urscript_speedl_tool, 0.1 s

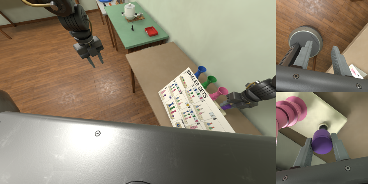R 560 556 198, 0 100 0, 94 0 -35, 37. L -222 369 378, 0 100 0, 77 0 64, 40. Camera 1539, 0 88 47, 100 0 0

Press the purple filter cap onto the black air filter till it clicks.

speedl(in_tool([-0.001, 0.002, 0.019, 0.00, 0.00, 0.00]), a=5) # right
rq_move(195) # right
speedl(in_tool([0.000, 0.000, 0.000, 0.00, 0.00, 0.00]), a=5) # left
rq_move(162) # left
